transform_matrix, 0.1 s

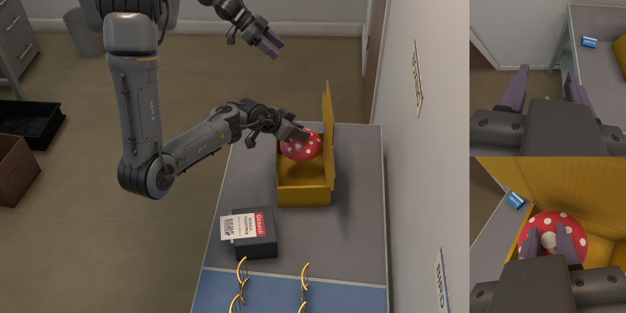R 364 -35 160, 65 33 -68, 45 -89 0, 24. L 322 335 189, 71 -28 -65, -37 -93 0, 51. Base. Camera 251 -1068 1142, -6 70 -72, 100 -1 -9
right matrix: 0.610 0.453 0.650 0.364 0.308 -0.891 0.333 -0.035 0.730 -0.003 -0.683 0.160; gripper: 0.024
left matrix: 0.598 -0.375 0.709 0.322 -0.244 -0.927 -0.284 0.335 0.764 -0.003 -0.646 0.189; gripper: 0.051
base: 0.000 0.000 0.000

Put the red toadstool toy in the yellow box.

right matrix: 0.610 0.453 0.650 0.364 0.307 -0.891 0.333 -0.036 0.731 -0.003 -0.683 0.148; gripper: 0.016
left matrix: 0.598 -0.375 0.709 0.323 -0.244 -0.927 -0.284 0.335 0.764 -0.003 -0.646 0.189
